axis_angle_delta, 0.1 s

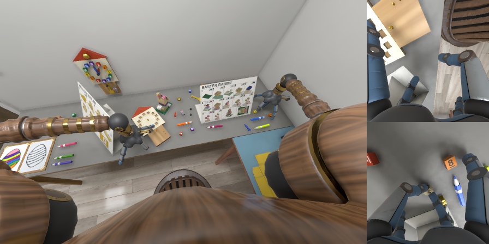R 582 -757 23, -3 10 -99, -34 93 11, 11, tips 0 -14 179, 117 0 177, 0 16 178, -120 0 175. L 413 219 103, 0 0 -100, -68 -73 0, 80, tips 0 49 179, 143 0 160, 0 -50 179, -146 0 158. Base. Camera 101 -14 856, 48 -9 -87, -18 -98 0

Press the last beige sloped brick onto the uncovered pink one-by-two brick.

right position: 0.0 0.0 1.5; gripper: 0.0; thumb: 0.0 0.8 -0.4; index: -0.2 0.0 0.1; middle: 0.0 -1.1 -0.5; ring: 0.4 0.0 0.2
left position: 0.0 0.0 0.0; gripper: 7.9; index: 0.4 0.0 -0.4; middle: 0.0 0.0 0.0
base: 0.0 0.0 0.0
